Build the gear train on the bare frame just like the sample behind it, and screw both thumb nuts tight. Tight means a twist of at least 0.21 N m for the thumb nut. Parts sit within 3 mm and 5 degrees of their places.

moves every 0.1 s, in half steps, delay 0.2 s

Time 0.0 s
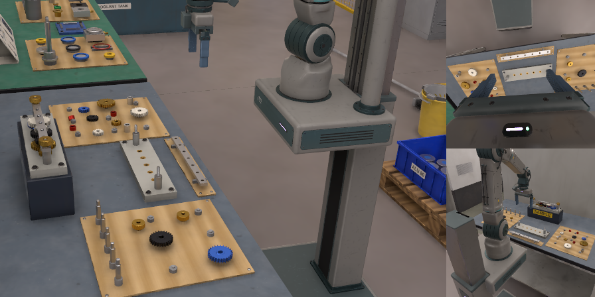C527 R486637654500600500529500404110e555537688

hold
B500500502
B500500507
B500500514
B500500522
B500500529
B500500536
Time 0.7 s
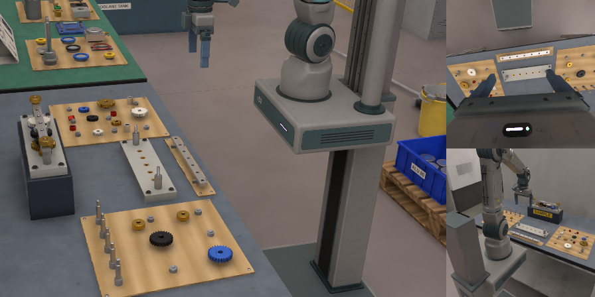C527 R487637653500600500530500405110e555537688

B500500543
R500500498 B500500549
B500500555
B499500561
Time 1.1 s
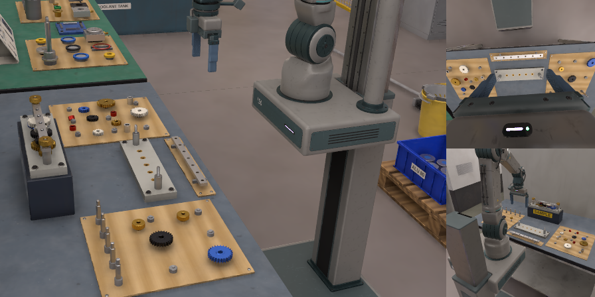C527 R491637644500600500539500408110e556537686

B499500566
R502500500 B499500571
B500500575
B500500580
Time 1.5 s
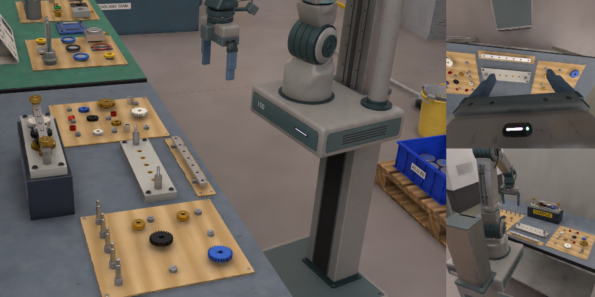C527 R501637631500600500554500416110e559537682

B500500584
B500500587
B500500589
B499500591
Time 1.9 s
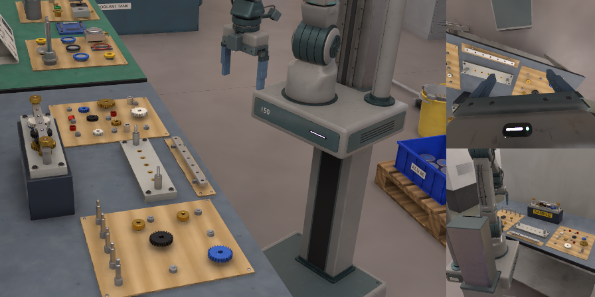C527 R517637616500600500571500429110e562537679

B499500593
B499500594
B500500594
B500500594
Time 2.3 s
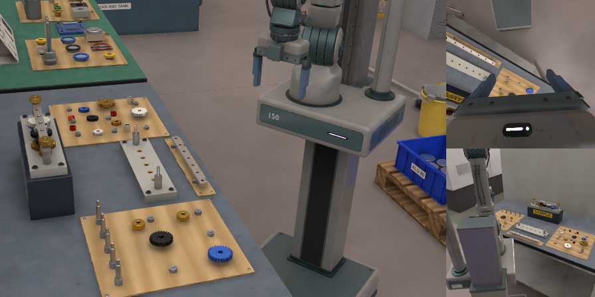C527 R539637604500600500586500449110e567537675

B500500593
B500500591
B500500588
B499500586
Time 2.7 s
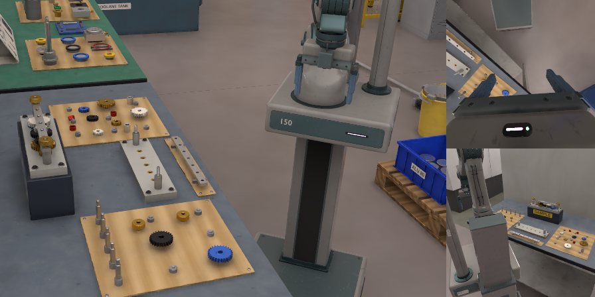C527 R565637597500600500596500472110e573537673

B499500583
B499500579
B500500574
B500500569
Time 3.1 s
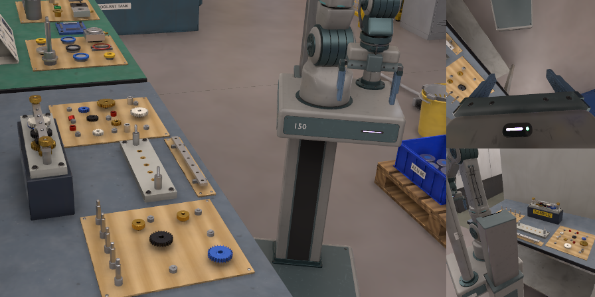C527 R589637597500600500600500496110e579537673

B500500564
B500500558
B500500552
B500500546
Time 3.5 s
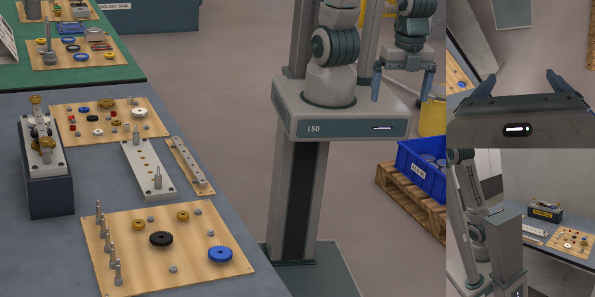C527 R608637600500600500599500516110e584537673

B499500539
B500500532
R498500500 B500500525
B500500518
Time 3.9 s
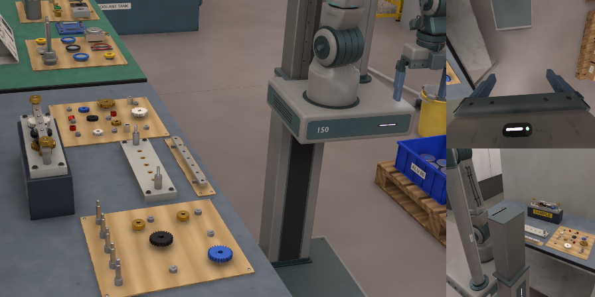C527 R621637605500600500596500529110e587537674

B500500511
R498498500 B502500505
B512500504
B525500507
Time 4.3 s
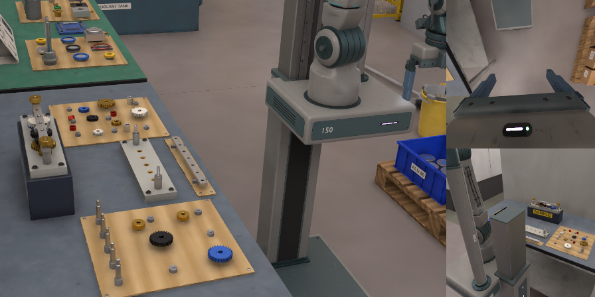C527 R626637608500600500594500534110e588537675

B534500510
B531500510
R500500502 B518500506
B506500499
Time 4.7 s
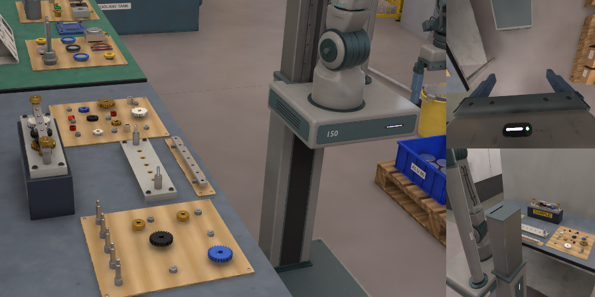C527 R630637601500600500593500536110e591537668

B500500491
B501500483
B502500475
B503500468
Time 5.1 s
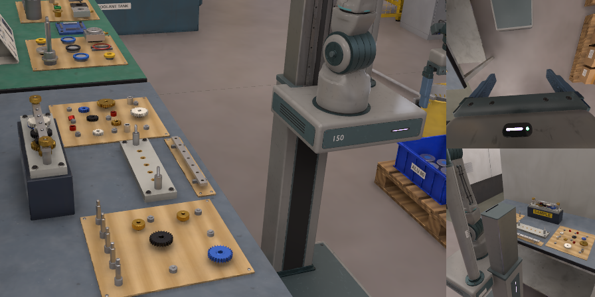C527 R632637597500600500593500536110e593537663

R498500500 B504500461
B505500455
B506500449
B507500444
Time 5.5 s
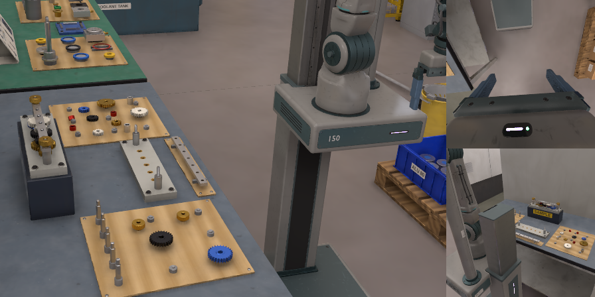C527 R625637592500600500596500529110e591537661

B508500439
B508500433
R498500500 B509499428
B509499423
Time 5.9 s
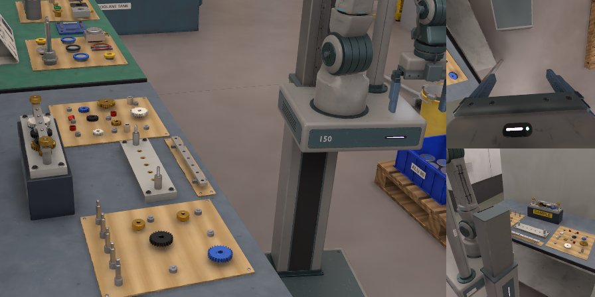C527 R611637584500600500599500514110e588537658

B510499419
B510499416
B511499413
B511499411
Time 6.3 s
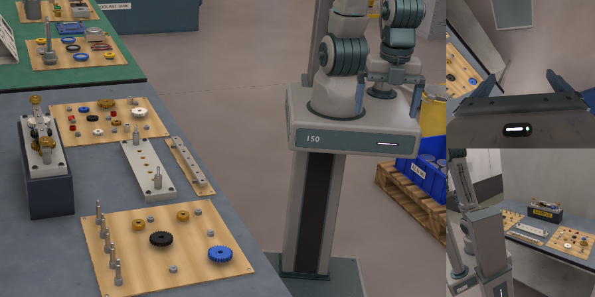C527 R587637577500600500600500490110e582537653

B511499408
B511499407
B511499406
R498500500 B511499407
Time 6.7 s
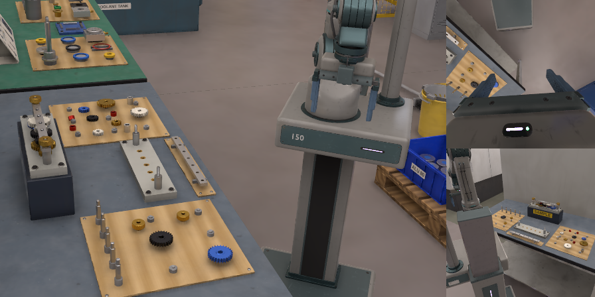C527 R565637574500600500595500469110e577537650

B511499407
B511499408
B511499409
B510499412
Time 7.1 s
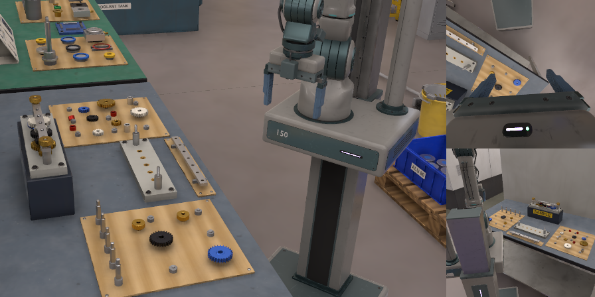C527 R538637578500600500584500446110e569537649

B510499415
B510499418
B509499422
B509499426
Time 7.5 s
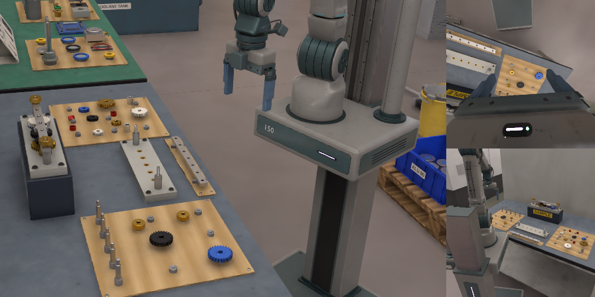C527 R512637590500600500566500425110e560537649

R502498500 B508499431
B508499436
B507499442
B506499448
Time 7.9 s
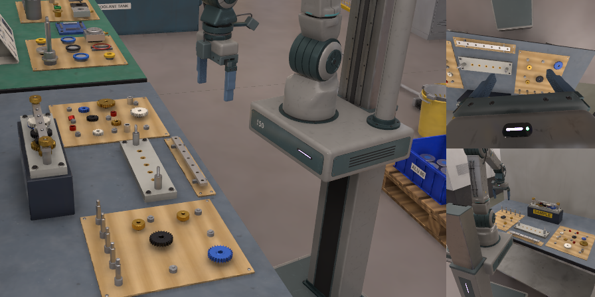C527 R497637601500600500551500414110e556537651

B505499455
B505499461
B504499468
R500502498 B503499474
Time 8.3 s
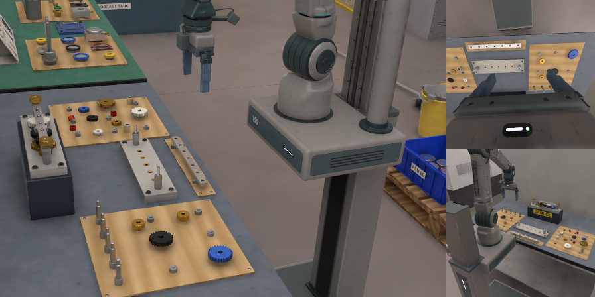C527 R486637613500600500538500408110e552537653

B502499481
B501499488
hold
hold
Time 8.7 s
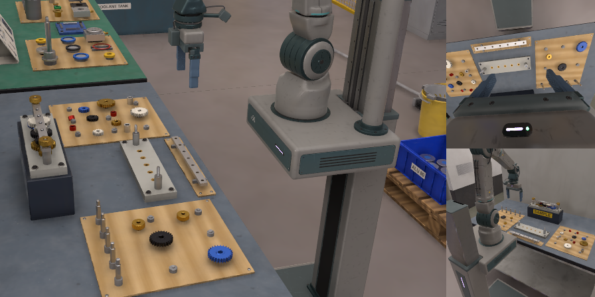C527 R481637619500600500531500405110e549537654

hold
hold
R482514480500500500460 B500500500
R462530458500498500460
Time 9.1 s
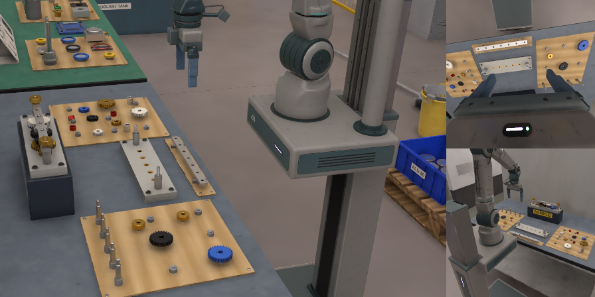C527 R480637619500600500530500405110e549537654

R443544438500498500460
R437548428500498500460
R435550426500498500460
R433552425500498500484
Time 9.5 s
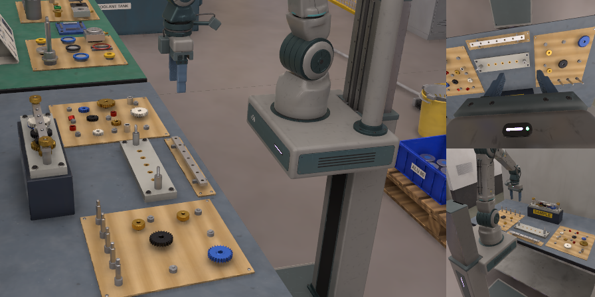C527 R474642613501600500531500405069e540538648

R433552425
R433550425500498502500
R433550425
R433552425498496502500
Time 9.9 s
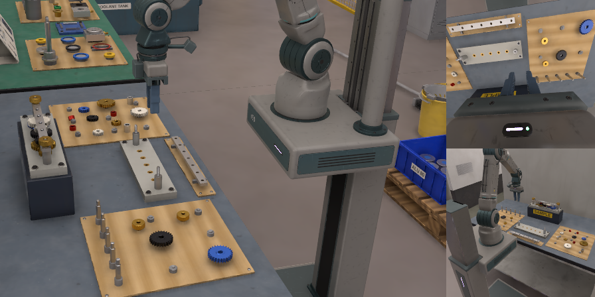C527 R459653596501600501532500405024e520548632

R433552425
R435552428
R440556433500498502500
R447564440
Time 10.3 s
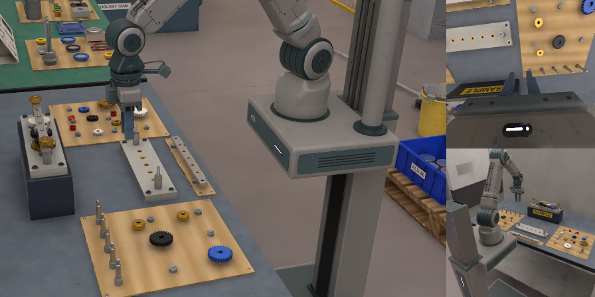C527 R447662583501600500534500406024e509557624

R460570455
R471574470
R483574482
R492570490
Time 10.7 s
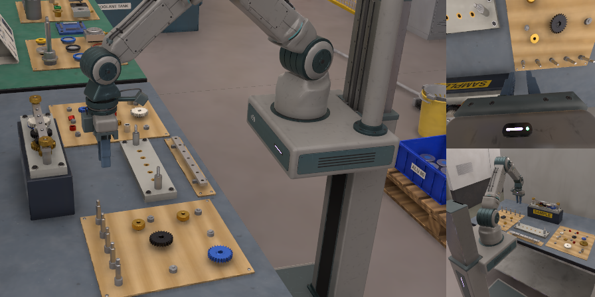C527 R437675571501600500534500406024e498571614

R497562495
R500552500
R500532502
hold
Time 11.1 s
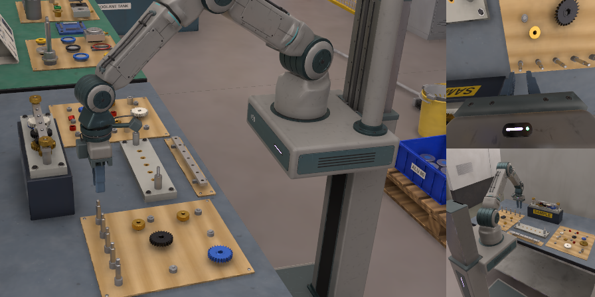C527 R434689568500600500534500406024e493580610

hold
hold
R496516499
R494532499500498500500
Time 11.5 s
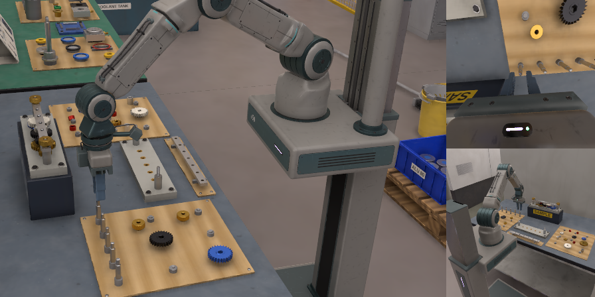C527 R434693569500600500534500406024e492582609

R496544499
R498542500
R500538500
R500532500
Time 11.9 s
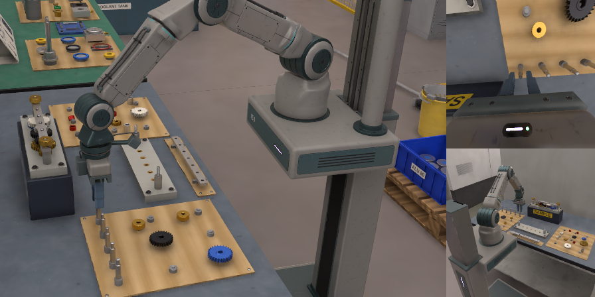C527 R434699568500600500535500406024e490586608

hold
R500506500
hold
hold
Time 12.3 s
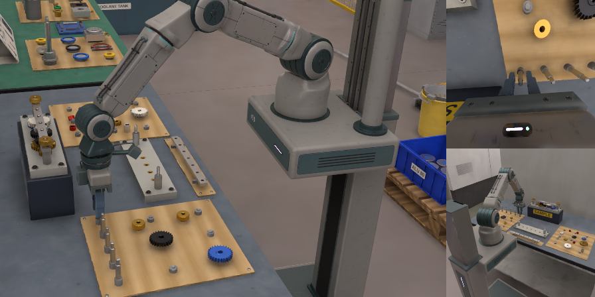C527 R434705568500600500535500406024e489590607

R500500500500500500476
hold
hold
hold
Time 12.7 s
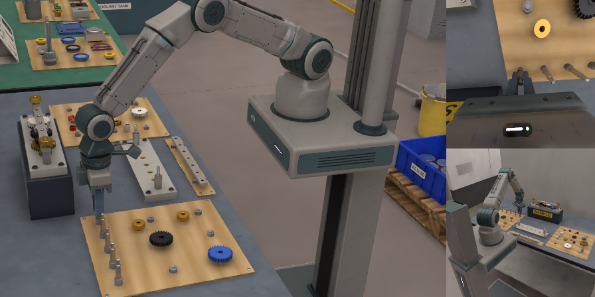C527 R433705568500600500535500406008e489590607

hold
hold
R500482502
R500452502
R500422500
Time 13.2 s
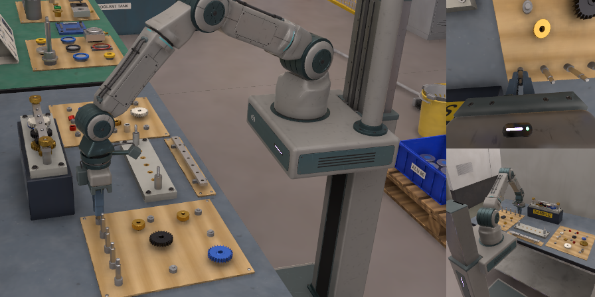C527 R433705568500600500535500406009e489590607

R502406500
R513416519
R529438551
R545464582
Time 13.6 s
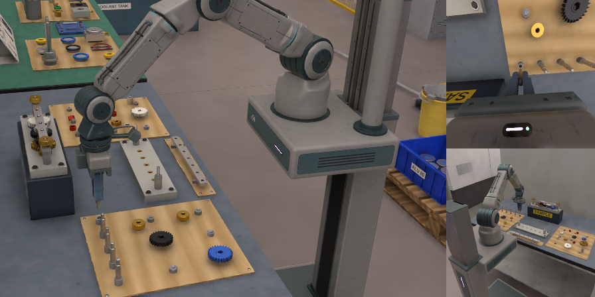C527 R434692568500600500535500406009e492582610

R554482598
R559496604
R561500604
R560500606
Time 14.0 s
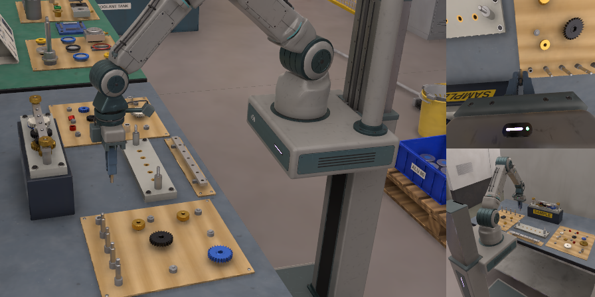C527 R441683582500600500535500406009e498568618

R558498606
R556506599
R551520590
R540540567
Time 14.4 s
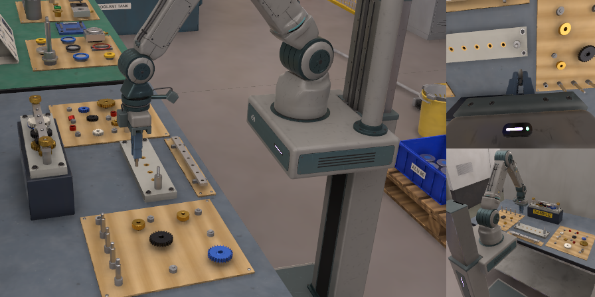C527 R453683603500600500535500406009e504558629

R521558537
R506566511
R500564500
R500546500500502500500
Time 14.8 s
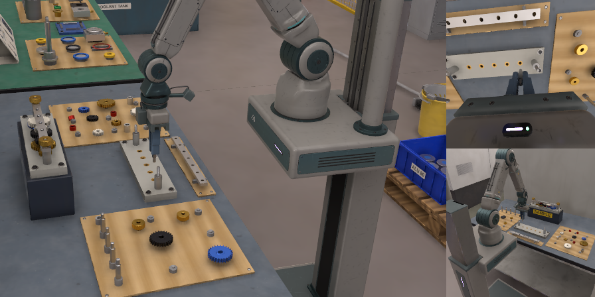C527 R461690617500600500535500406009e504557634

hold
R500504500
hold
hold
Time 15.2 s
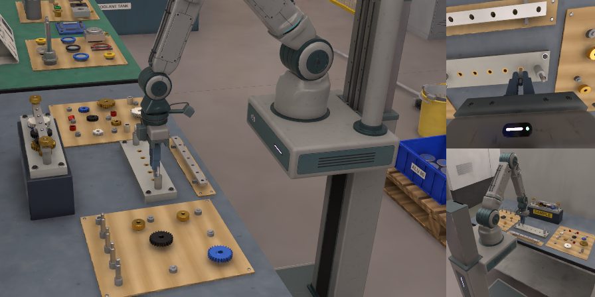C527 R462699617500600500534500406009e498562632

R498506500
R496512499
R496518499
R498518500
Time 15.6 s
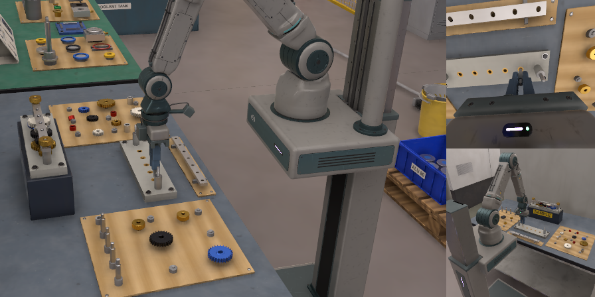C527 R461700617500600500534500406009e497563632

R502520500
R500518500
R500512500
R500506500
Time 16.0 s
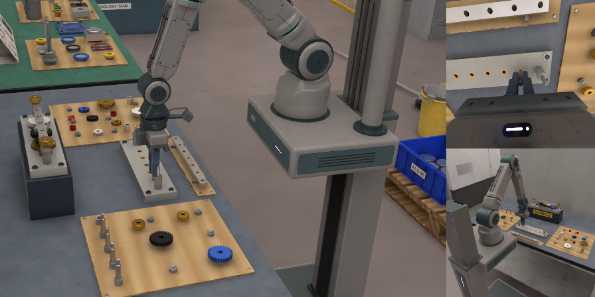C527 R461703617500600500534500406009e495565631

hold
hold
hold
R500498500500500500515
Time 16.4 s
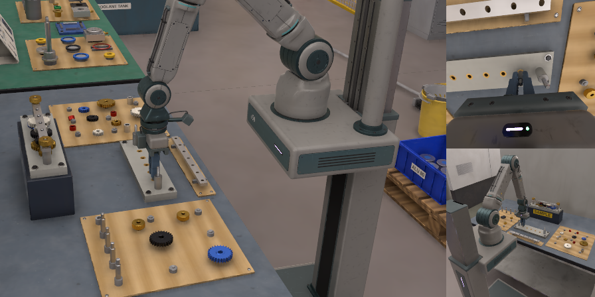C527 R461705617500600500534500406009e494566630

hold
hold
hold
R500484500
R500456500
